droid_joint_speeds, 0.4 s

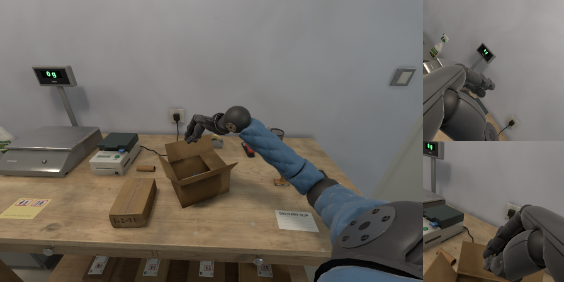R joints 29 52 -4 113 40 -68 56, 579 -389 238, 45 33 -83, 85 -44 28, 0, tips 17 41 123, 24 52 125, 6 50 124, -13 51 121. L joints 66 33 -28 132 -132 72 -62, 469 54 485, 21 -96 -15, -98 -22 -1, 96, tips 17 13 122, 29 -106 124, 6 -107 125, -18 -107 121. Torso joints 410. Camera 110 -62 559, 64 -59 -50, -68 -74 0

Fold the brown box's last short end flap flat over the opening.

[0.47, -0.31, -0.68, 0.18, -0.71, -0.26, -0.11, 1.00, -0.002, -0.002, 0.000, 0.000, 0.000, 0.000, 0.000, 0.000, 0.000, 0.000, 0.000, 0.000, 0.00, 0.00, 0.00, 0.00, 0.00, 0.00, 0.00, 0.00, 0.000, 0.000, 0.000, 0.000, 0.000, 0.000, 0.000, 0.000, 0.000, 0.000, 0.000, 0.000, 0.000]
